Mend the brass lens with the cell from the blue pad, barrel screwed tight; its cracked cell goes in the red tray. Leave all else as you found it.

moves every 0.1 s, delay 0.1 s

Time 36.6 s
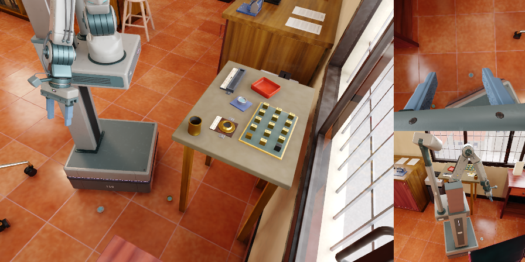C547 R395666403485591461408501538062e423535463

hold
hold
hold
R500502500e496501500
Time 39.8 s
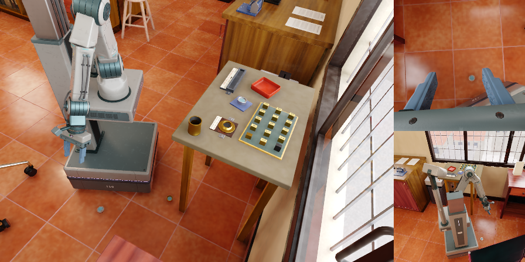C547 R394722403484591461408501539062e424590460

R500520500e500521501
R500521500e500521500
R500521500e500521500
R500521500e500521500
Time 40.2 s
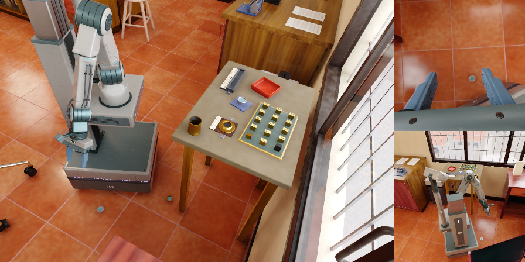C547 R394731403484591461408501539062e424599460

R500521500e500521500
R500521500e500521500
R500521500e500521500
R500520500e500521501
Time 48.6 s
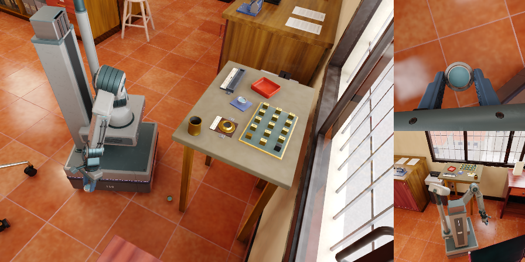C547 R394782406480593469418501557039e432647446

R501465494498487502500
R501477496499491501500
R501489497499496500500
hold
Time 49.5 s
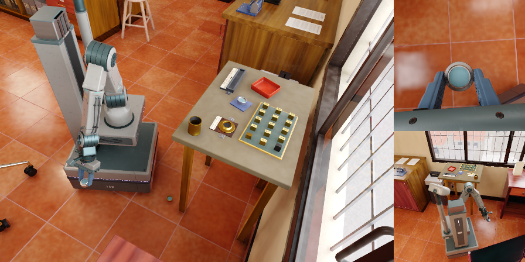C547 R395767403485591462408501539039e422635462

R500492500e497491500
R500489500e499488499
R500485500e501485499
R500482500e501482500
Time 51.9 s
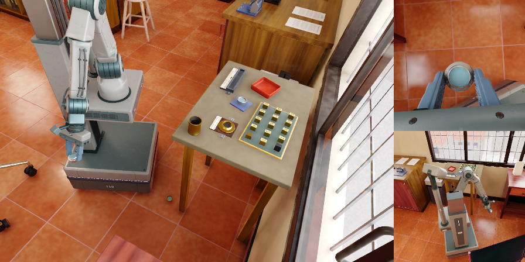C547 R395717403485591462408501539039e419586465

R500480500e501480499
R500478500e499479501
R500479500e499479501
R500480500e500480500
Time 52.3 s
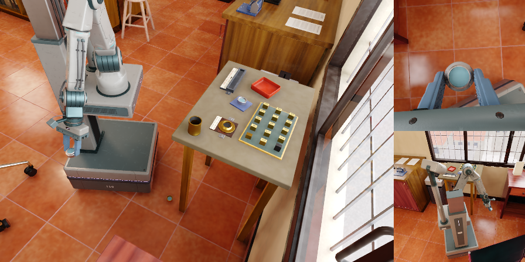C547 R395708403485591462408501539039e420577464

R500481500e501480499
R500479500e500479501
R500479500e500479501
R500480500e501480499
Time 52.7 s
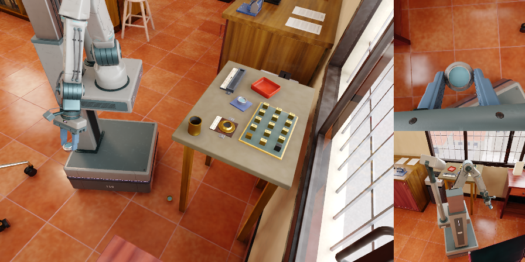C547 R395699403485591462408501539039e420569464

R500480500e501480499
R500480500e500479500
R500479501e500479500
R500478500e500478500
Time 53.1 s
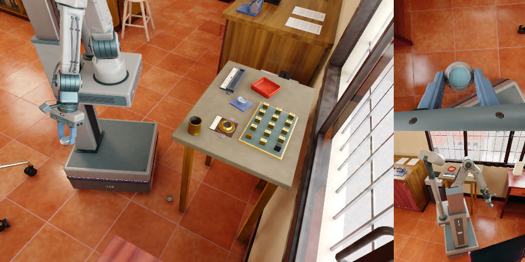C547 R395691403485591462408501539039e420560464

R500478500e500478500
R500478500e499478501
R500479500e500479500
R500479500e500479500
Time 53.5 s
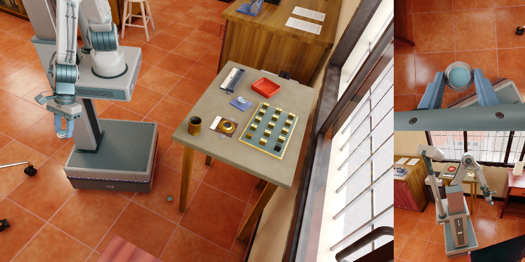C547 R395681403485591462408501539039e420551464

R500479500e500479500
R500479500e501479499
R500481500e503480496
R500485500e505482493
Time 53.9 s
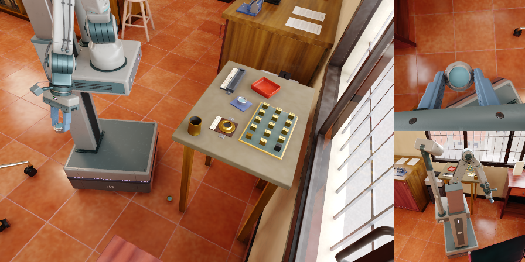C547 R395672403485591462408501539039e420542464

R500488500e503487495
R500491500e501491499
R500494500e500495501
Re500497501
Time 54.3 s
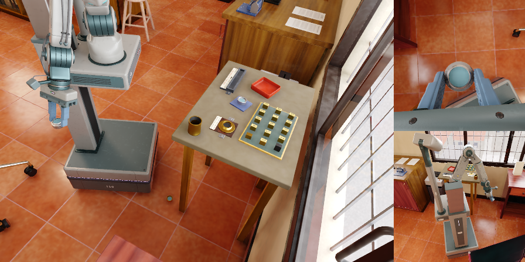C547 R395667403485591462408501539039e421536462

hold
hold
R509497500501497500500
R519494498501494500500
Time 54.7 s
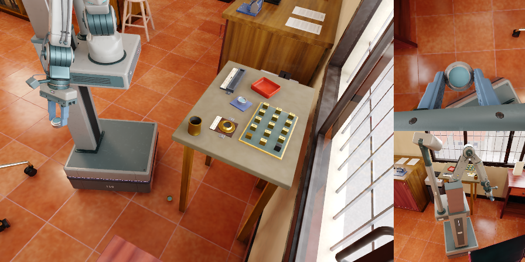C547 R395667403485591462408501539039e421535462

R534490496501490500500
R546487495502487499500
R553486494502485499500
R555486494501484499500
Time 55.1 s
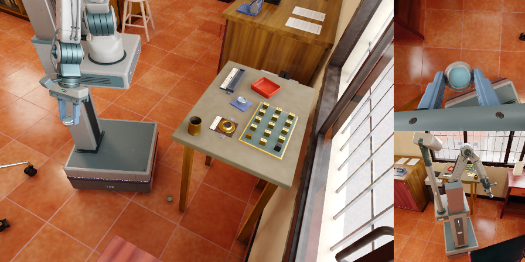C547 R409663402490592462404500526039e421533467

R556486494501483499500
R556486495501483499500
R556486497500483499500
R557487499500483500500
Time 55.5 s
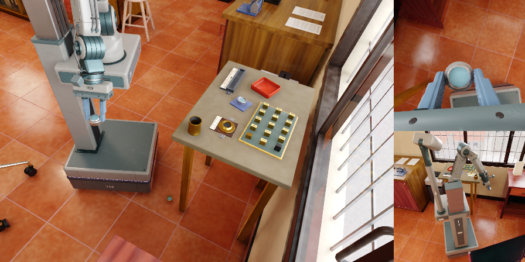C547 R432657400499593463400500502039e420531472

R557489502500484500500
R556490504500484499500
R556491507500484499500
R556492510500485500500
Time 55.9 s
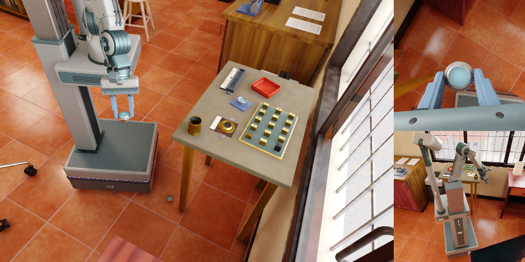C547 R457652402509593463402500478039e423531473

R556493513500485500500
R555493515500485500500
R553495517500486500500
R553496520500486500500
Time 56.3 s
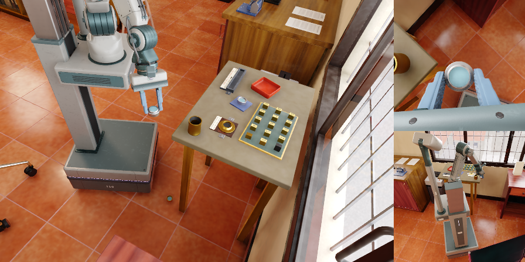C547 R480649408516593466410500457039e428532472

R553498523500486500500
R551498525501487500500
R550500527501488500500
R549500529501488500500
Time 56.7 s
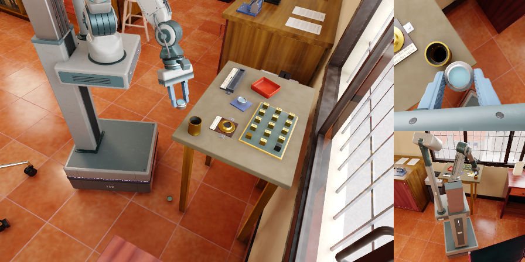C547 R502648418522593471420500440039e435534471

R548501530500488500500
R548501531500488500500
R548502531501488500500
R547502532501489499500
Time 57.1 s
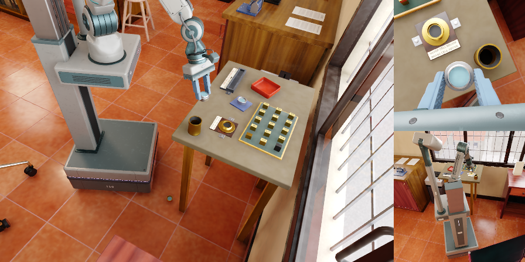C547 R523648432526593475432500427039e444537470

R547502532500489499500
R547502532500488499500
R548502531500488499500
R548502531500488499500
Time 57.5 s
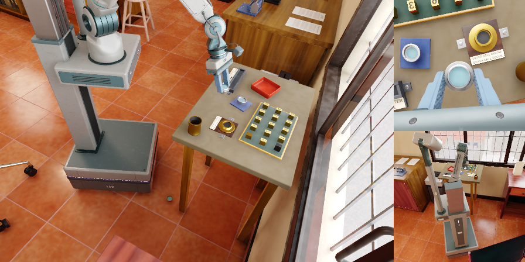C547 R543649447531593481446501416039e455542469

R548502532500488499500
R547502532500489499500
R547502531499489498500
R547503531499489498500
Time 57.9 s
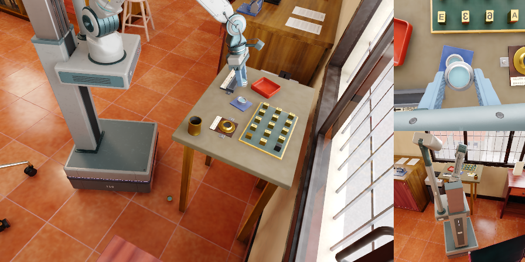C547 R563650461534593487461501408039e467550468

R545505531499489498500
R544508530500489498500
R543511528500489498500
R540516526499490498500
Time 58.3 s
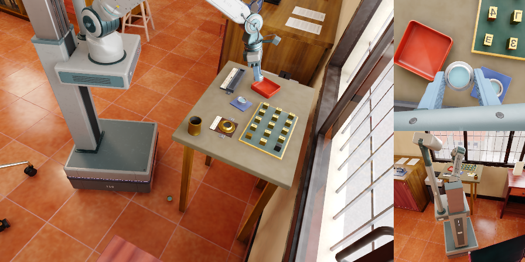C547 R582652475538592492476501403039e480561471

R531525521499493498500
R521532515499495498500
R511530507
R503522502
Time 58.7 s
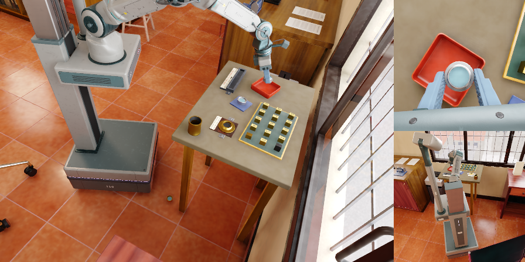C547 R595662484541591495488500401039e492574475

R499511500
R499504499
hold
hold
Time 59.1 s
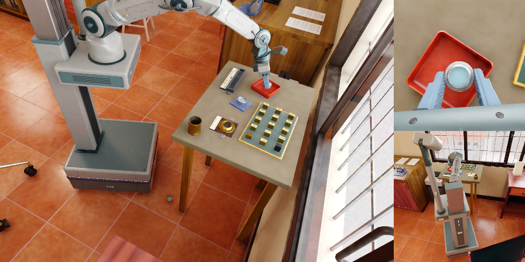C547 R596669485541591495488500401039e494578475

hold
hold
R502502506
R503506511
R503513511
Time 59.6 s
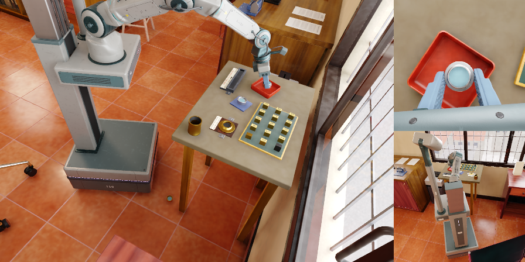C547 R597669486541591495488500401039e494578476

R503518507
R502516503
R500510501
R499503500
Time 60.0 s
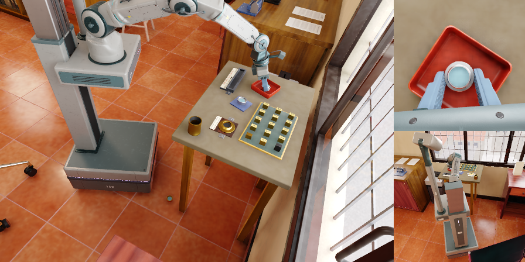C547 R598676489541591495488500401039e497582478

hold
hold
R500501500500500501512
hold
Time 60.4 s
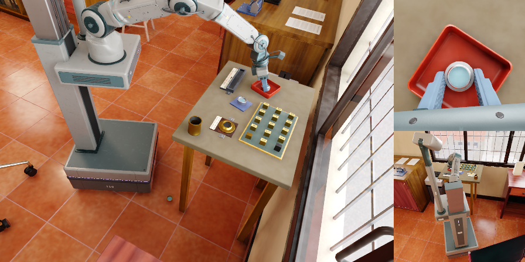C547 R598676489541591495488500401040e497582478

hold
hold
R500500500
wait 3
R500496500
R500491500
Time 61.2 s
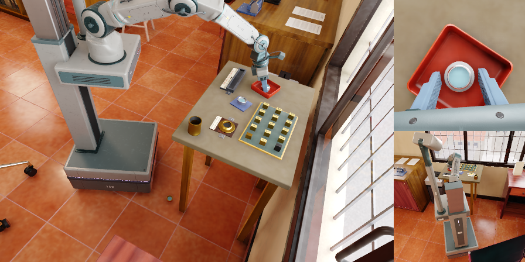C547 R598676489541591495488500401051e497582478

R500485500
R498481499500500499503
R488476491500501499500
R476476482500503500500
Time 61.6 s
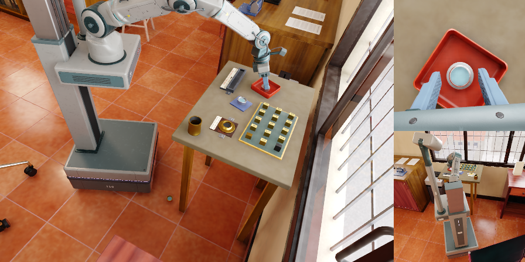C547 R597671489541591495488500401054e495579478

R465483473500505500500
R458494467500507499505
R454499465500507499500
R454500465500507499503
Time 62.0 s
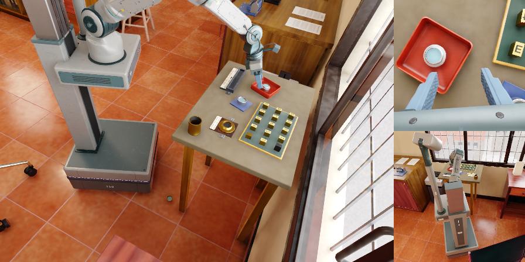C547 R584664478542590492482500402059e485565473

R456502467500506500500
R460505470500506500500
R473510480500504500500
R486513489500502500500
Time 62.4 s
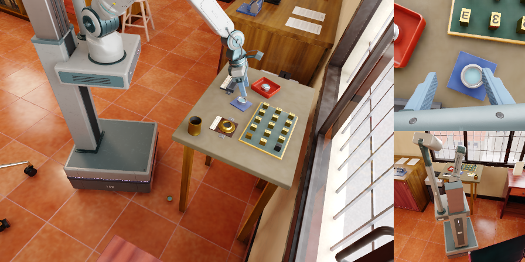C547 R566665463542590488472500404062e474555469

R495510496
R498503499
hold
hold
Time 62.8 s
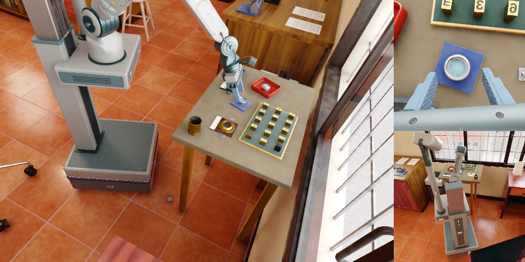C547 R562668460542590488471500404062e474555469

R504507500
R507513499
R508516499
R507514500
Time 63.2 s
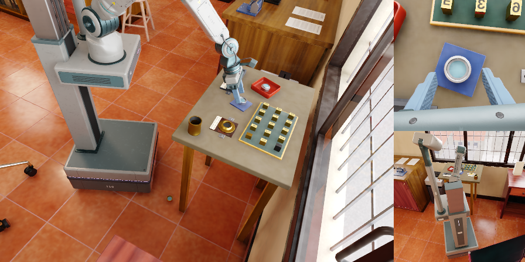C547 R564671460542590488471500404062e476557469

R504509500
hold
hold
R500500500500500500460
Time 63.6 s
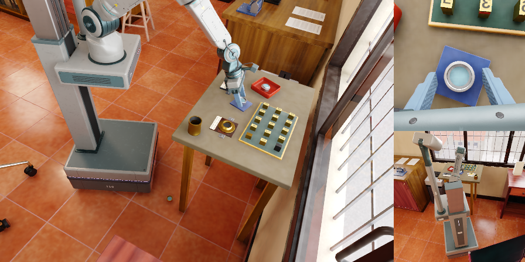C547 R566675460542590488471500404062e479560469

R500500500500500500460
R500500500500500500460
R500499500500500500490
R500500500500500500490
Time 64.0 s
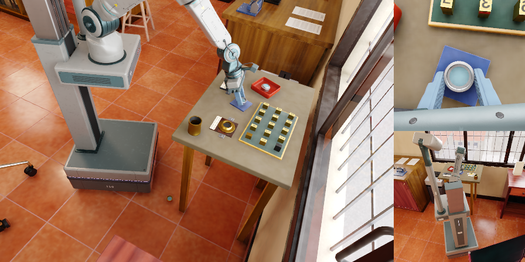C547 R566675460542590488471500404040e479560469

R500500500500500500490
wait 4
R500497500
R499493500
R497483497500501500500
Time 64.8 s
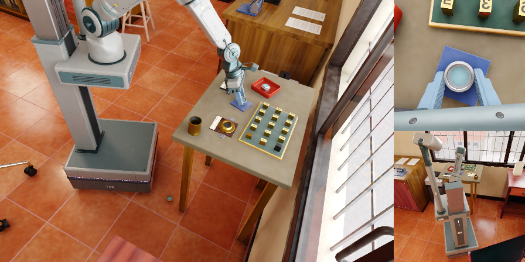C547 R566674460542590488471500404040e479560469

R495474491500502500500
R488472478500504500500
R481479465500507500500
R476489457500509500500
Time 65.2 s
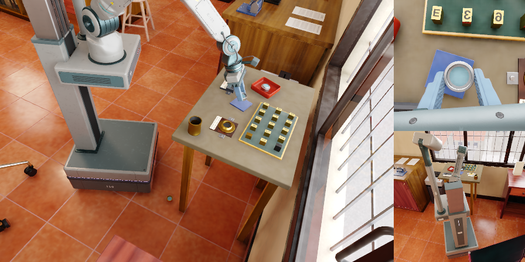C547 R562665454541590485467500406040e472555467

R475497455500510500500
R475501455500510500500
R476503456500509500500
R479508462500508500500
